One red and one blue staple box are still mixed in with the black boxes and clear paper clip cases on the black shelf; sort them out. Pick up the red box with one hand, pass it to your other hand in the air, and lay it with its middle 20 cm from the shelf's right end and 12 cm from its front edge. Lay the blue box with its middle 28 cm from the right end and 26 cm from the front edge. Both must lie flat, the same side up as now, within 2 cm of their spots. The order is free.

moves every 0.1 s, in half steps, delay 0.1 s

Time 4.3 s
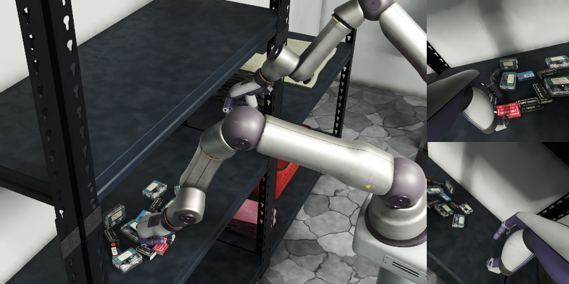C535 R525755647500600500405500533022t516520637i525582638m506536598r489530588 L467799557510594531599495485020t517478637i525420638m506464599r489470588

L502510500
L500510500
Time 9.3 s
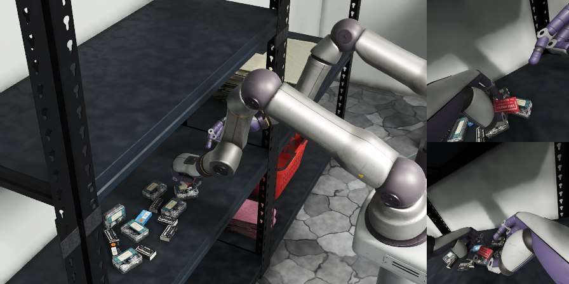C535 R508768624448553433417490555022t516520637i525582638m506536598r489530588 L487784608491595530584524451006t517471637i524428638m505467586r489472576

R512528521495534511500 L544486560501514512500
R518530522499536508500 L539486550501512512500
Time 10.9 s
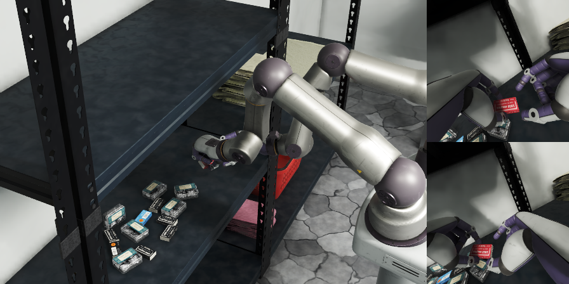C535 R510782633418544464454485587022t516520637i525582638m505536598r489530588 L499780624484593534572534440006t517471637i524428638m506467586r489472576

R481510494
R487506495
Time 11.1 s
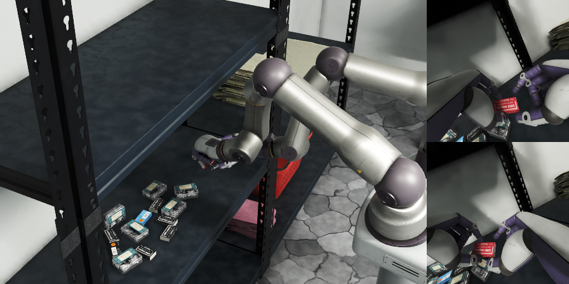C535 R507783632418544464454485588022t516520637i525582638m506536598r489530588 L499780624484593534572534440006t517471637i524428638m506467586r489472576

R494504497
hold
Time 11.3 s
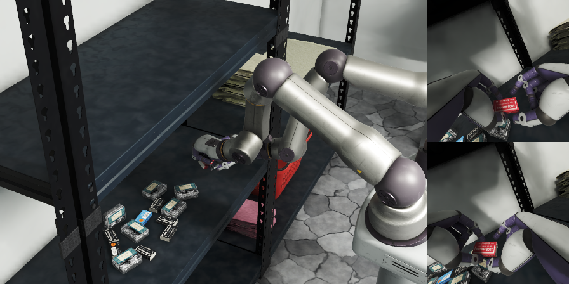C535 R506784631418544464454485588022t516520637i525582638m505536598r489530588 L499780624484593534572534440006t517471637i524428638m505467586r489472576

hold
hold
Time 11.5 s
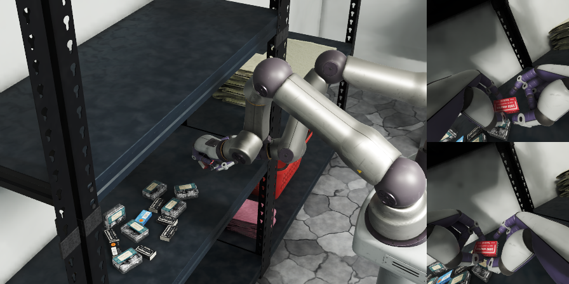C535 R505784631418544464454485588022t516520637i525582638m506536598r489530588 L499780624484593534572534440006t517471637i524428638m505467586r489472576

Rt500507500i499494500
hold
Rt500507500i499494500
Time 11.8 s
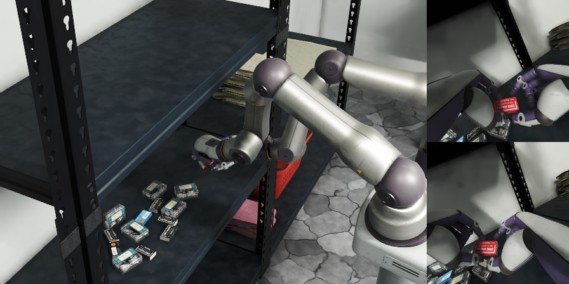C535 R505784631418544464454485588017t516524637i525578638m506536598r489530588 L499780624484593534572534440006t517471637i524428638m506467586r489472576

Rt500506500i499494500
Rt500506500i499494500
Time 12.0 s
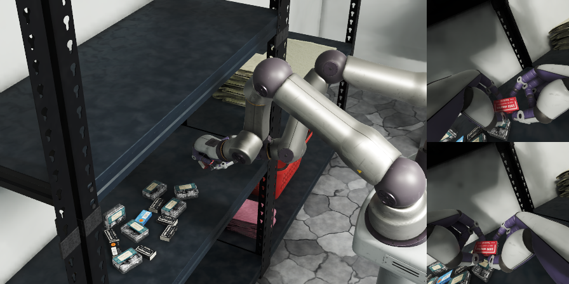C535 R505784631418544464454485588011t516528637i525575638m505536598r489530588 L499780624484593534572534440006t517471637i524428638m505467586r489472576

Rt500500499i499494500
Rt501504499i500496499
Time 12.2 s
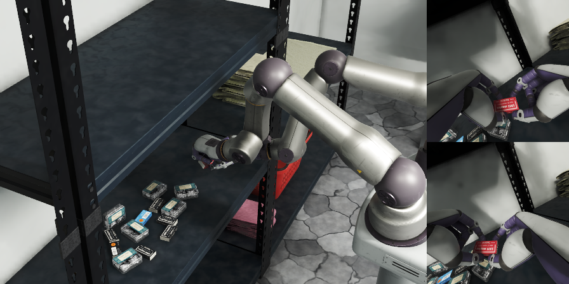C535 R505784631418544464454485588009t516529638i524573639m505536598r489530588 L499780624484593534572534440006t517471637i524428638m506467586r489472576

Rt501509498i499493498m500499496r500499497
Rt501514497i499490496m500498495r500498495
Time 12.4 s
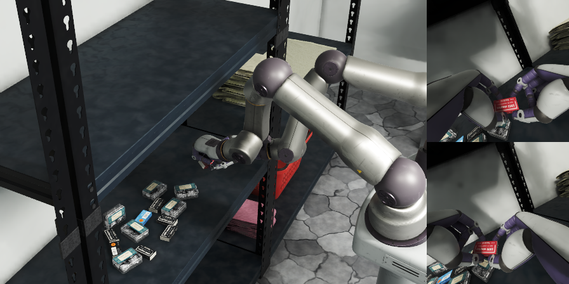C535 R505784631418544464454485588009t516528637i524571639m506536598r489530588 L499780624484593534572534440006t517471637i524428638m506467586r489472576

Rm500498495r500499495
Rt501513497i499489497m500498495r500499495
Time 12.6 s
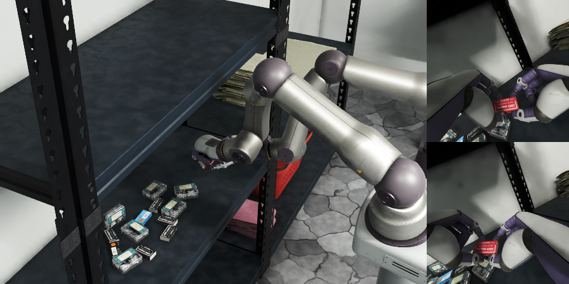C535 R505784631418544464454485588006t516530637i524571638m505535594r489529584 L499780624484593534572534440006t517471637i524428638m506467586r489472576

Rm500498495r500499495
Rt502512497m500498495r500499495
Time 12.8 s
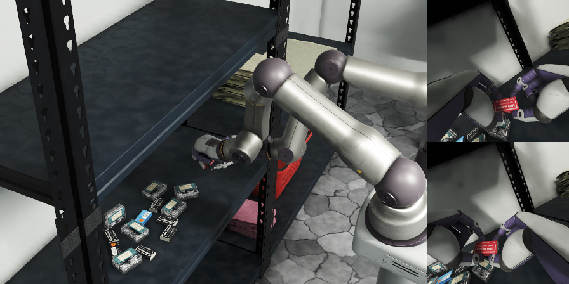C535 R505784631418544464454485588006t516530637i524571638m505534591r489529581 L499780624484593534572534440006t517471637i524428638m506467586r489472576

Rm500499495r500499495
Ri499488496m500499495r500499495
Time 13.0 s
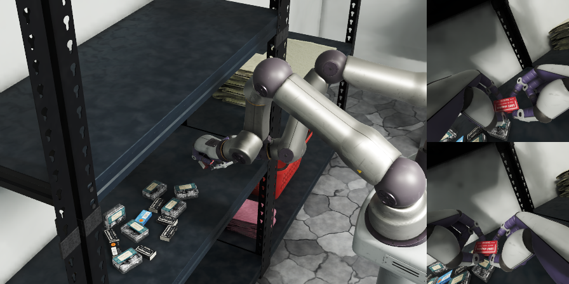C535 R505784631418544464454485588005t516531637i524571638m505533588r489528578 L499780624484593534572534440006t517471637i524428638m505467586r489472576

Rm500499495r500499495 Lt501498499i500502499
Rm500499495r500500496 Lt499500500i500501500
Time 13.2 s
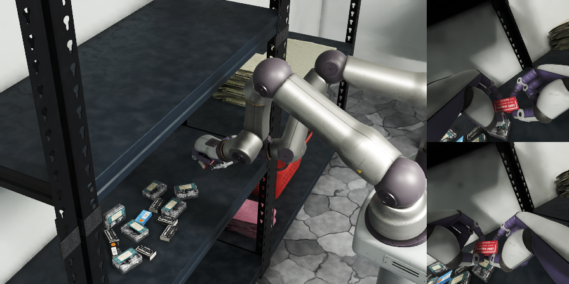C535 R505784631418544464454485588005t516530637i524571638m505532585r489527575 L499780624484593534572534440006t517471637i524428638m505467586r489472576

Lt500501500i500499500
Rm500500496r500501497 Lt500502500i500498500
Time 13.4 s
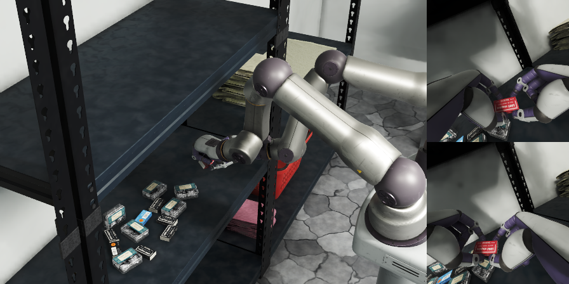C535 R505784631418544464454485588004t516530637i524571638m505531582r489527572 L499780624484593534572534440008t517472637i524428638m506467586r489472576

Lt500502500i500497500
Lt500503500i500497500
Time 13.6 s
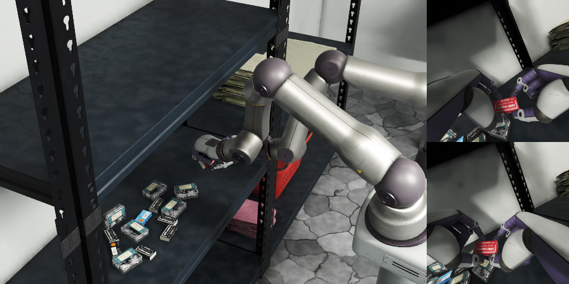C535 R505784631418544464454485588004t515530637i524571638m505532580r489528571 L499780624484593534572534440009t517473637i524426638m506467586r489472576

Lt500506500i501493500m500499505r500499505
Lm500498508r500499508
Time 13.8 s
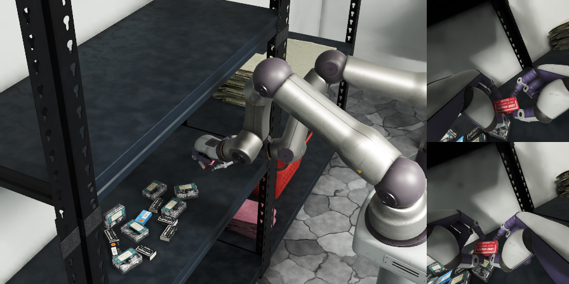C535 R505784631418544464454485588004t515530637i524571638m506532579r489528570 L499780624484593534572534440012t517475637i525424638m506467586r489472577

Lm500497509r500498509
Lt499501500i500499500m500498507
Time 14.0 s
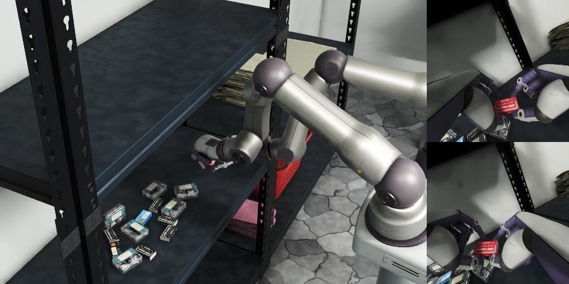C535 R505784631418544464454485588004t515530637i524571638m505532579r489528570 L499780624484593534572534440019t517478637i525419638m505466592r489471583

L498496498m500498504r500499504
L495490492m500499502
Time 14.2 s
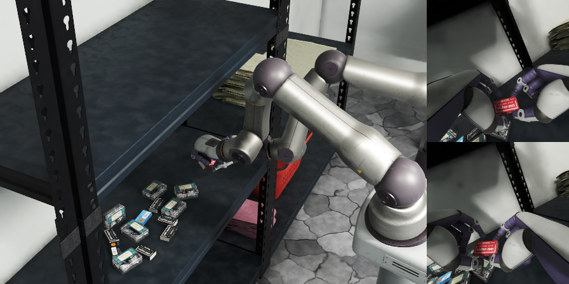C535 R505784631418544464454485588004t515530637i524571638m506532579r489528570 L499780624484593534572534440021t517479637i525419638m506465597r489470586

R500500502500502500500 L493482487500502498500
R503502508500504498500 L495476486502504496500m500500501
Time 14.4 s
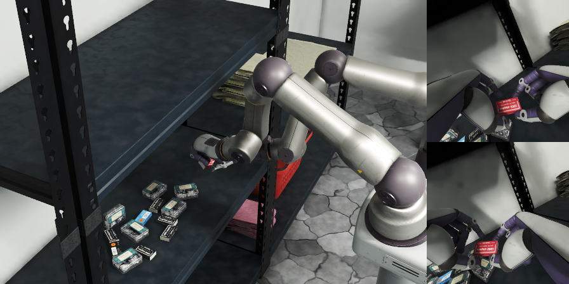C535 R505784631418544464454485588004t515530637i524571638m505532579r489528570 L499778623484593534572534440021t516479637i525419638m506464598r489470588

R504506516501506494500 L503474492503508492500
R505510528503508490500 L514480503505512485500
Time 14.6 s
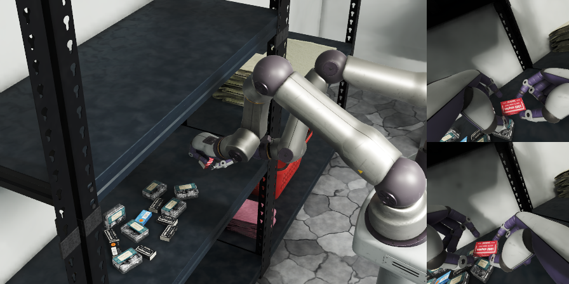C535 R506784632418545466456486589004t515530637i524571638m506532579r489528570 L498776622487593535572533439021t516479637i525419638m505464598r489470588

R506514536505510485500 L527492511504516479500
R510516541504512481500 L542504520502520476500
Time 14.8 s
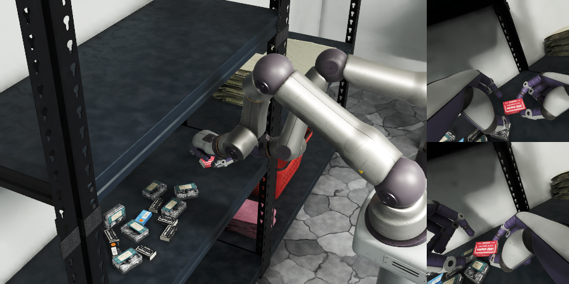C535 R506786636419549469458487590004t515530637i524571638m506532579r489528570 L501774622494593537571530436021t516479637i525419638m505464599r489470588

R512516543502514482500t504512498 L551512523499522472500
R514516543500514480500 L552518519495522470500
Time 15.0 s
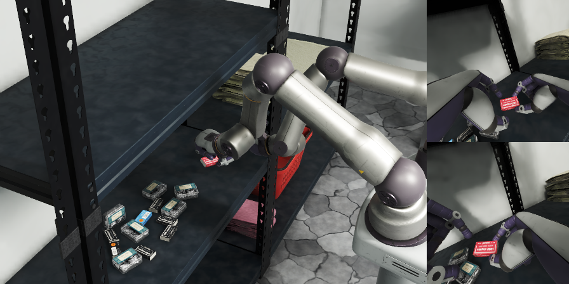C535 R508788641421556474461488591004t515530637i524571638m505532579r489528570 L507775625507593537568523430021t516479637i525419638m505464599r489470588

R514516539498512480500 L551520511489520471500
R516514535496512480500 L551522503485518473500
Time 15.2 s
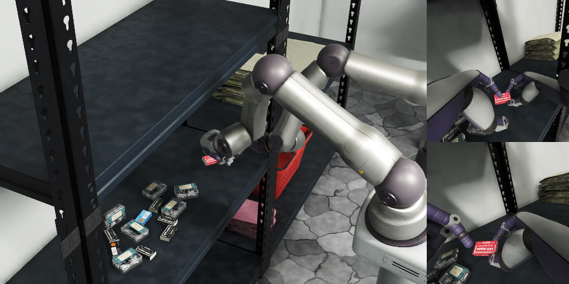C535 R509790646424561478466491593005t516530637i524571638m506532579r489528570 L513777626520592533564513424021t516479637i525419638m505464599r489470588

R517512530494510479500 L544524496481514476500
R517510526492510479500 L537528486476512478500
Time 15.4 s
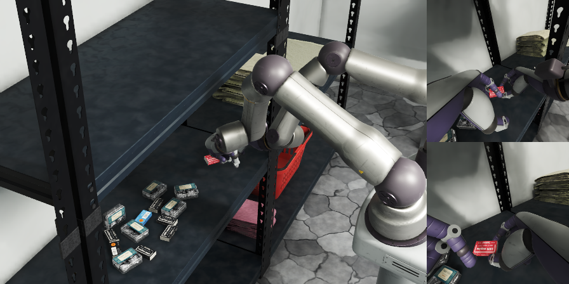C535 R511792648427565479468494595005t517530637i524571638m506532579r489528570 L517778626528592527561505421021t516479637i525419638m505464599r489470588

R514510519488508481500 L528528479472510483500
R511508511486506485500 L519528474469506489500
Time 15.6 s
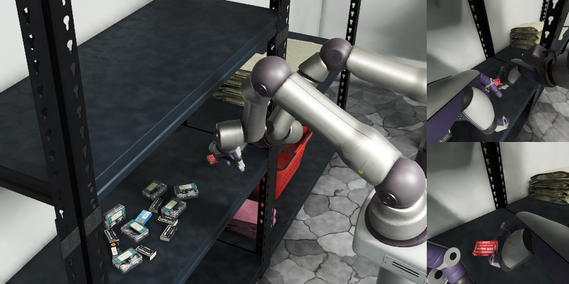C535 R513793652432571480472501596005t517530637i524571638m506532579r489528570 L523782624539591514556489418021t516479637i525419638m506464599r489470588

R509510507487504487500 L505528473469500495500
R504516504489502491500 L493524475470498501500
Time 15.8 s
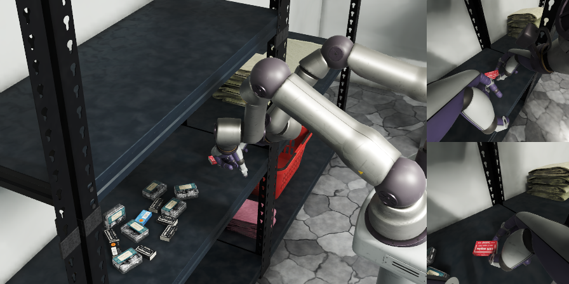C535 R515794653436573477475508596005t517530637i524571638m506532579r489528570 L525785620542591503554478419021t516479637i525419638m506464599r489470588

R502520502493500495500 L485522475473496507500
R502526500 L478518480477494510500
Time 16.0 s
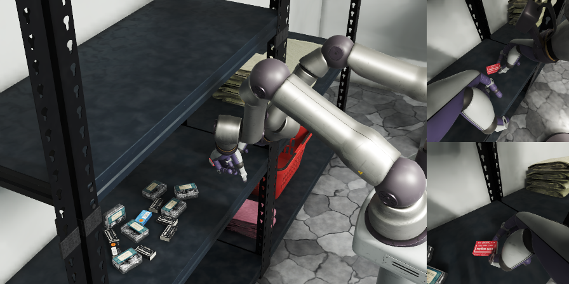C535 R515796653438574475475512596005t517530637i524571638m506532579r489528570 L523788617540591493555470422021t516479637i525419638m505464599r489470588

R500526500 L470516481479492514500
R500518500 L458514482482490520500
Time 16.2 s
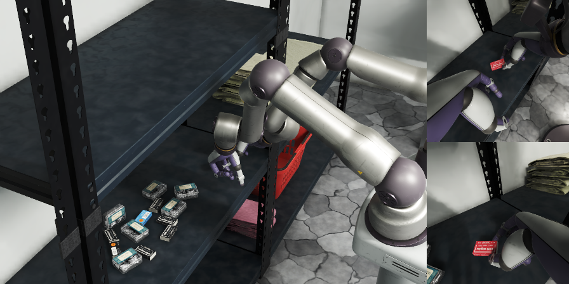C535 R515800653438574474475513596005t517530637i524571638m505532579r489528570 L521790614537592486558465427021t516479637i525419638m506464599r489470588

R500510500 L448510485483486526500
Rt502513497 L439506490487484529500
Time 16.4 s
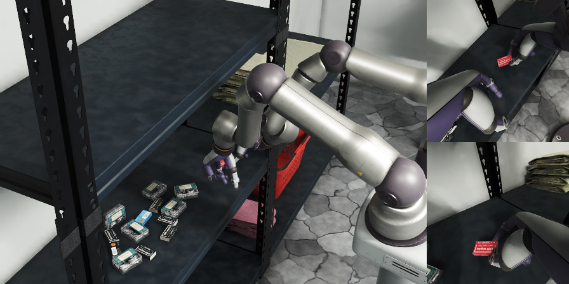C535 R515801653438574474475513596005t517530637i524571638m506532579r489528570 L515792612530593481564465432021t516479637i525419638m505464599r489470588

R500502500 L433502493489484531500
L429498497493486531500
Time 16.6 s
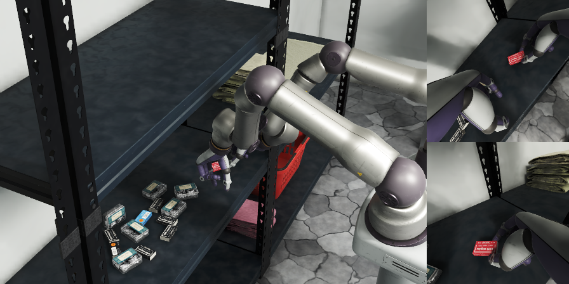C535 R515801653438574474475513596005t516530637i524571638m506532579r489528570 L508792611520595478572470438021t516479637i525419638m505464599r489470588

R500500500498500500500 L428494499497486532500
L423490498499484532500
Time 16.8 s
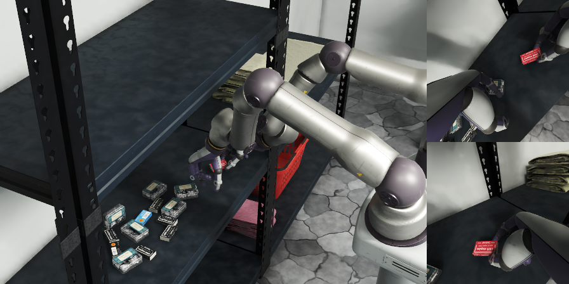C535 R515802653438574474475513596005t516530637i524571638m506532579r489528570 L499792611510597476579478442021t516479637i525419638m506464599r489470588

L421488498501484532500
L417486496501482532500
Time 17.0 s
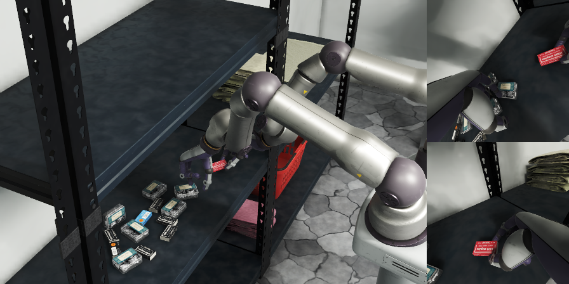C535 R515802653438574474475513596005t516530637i524571638m505532579r489528570 L490791610500597477584487447021t516479637i525419638m506464599r489470588

L414486489501482532500
L413488479499482530500
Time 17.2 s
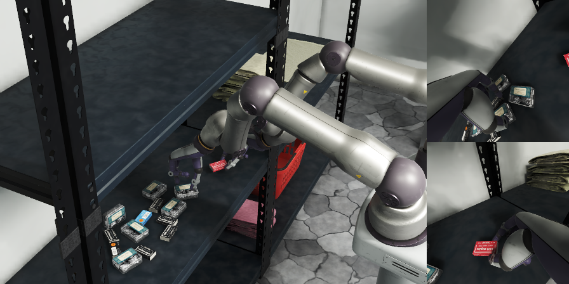C535 R515801653438574474475513596005t516530637i524571638m506532579r489528570 L481789610490597477588498453021t516479637i525419638m505464599r489470588

L412492469496480524500
L415498456494478519500
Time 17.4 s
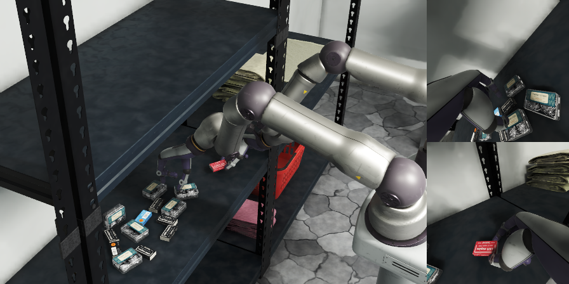C535 R515801653438574474475513596005t516530637i524571638m506532579r489528570 L470788607481595475591507460021t516479637i525419638m505464599r489470588

L424506445491478515500
L438518442491478507500
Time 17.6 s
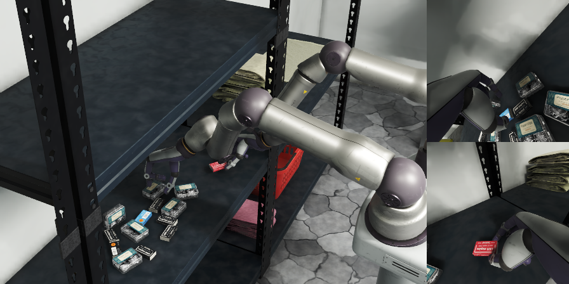C535 R515801653438574474475513596005t516530637i524571638m506532579r489528570 L461788602478593471594512468021t516479637i525419638m506464599r489470588

L454528446490482501500
L470532459492488499500
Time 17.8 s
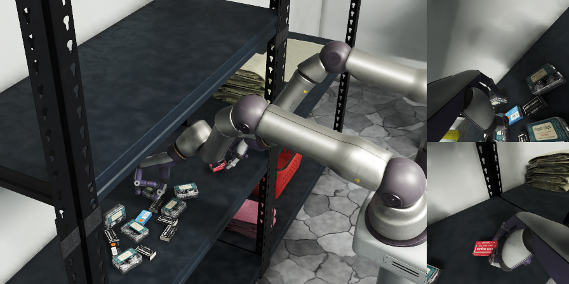C535 R515801653438574474475513596005t516530637i524571638m506532579r489528570 L456789597478592467595513473021t516479637i525419638m505464599r489470588

L483532474496492500500
L493526489498496500500
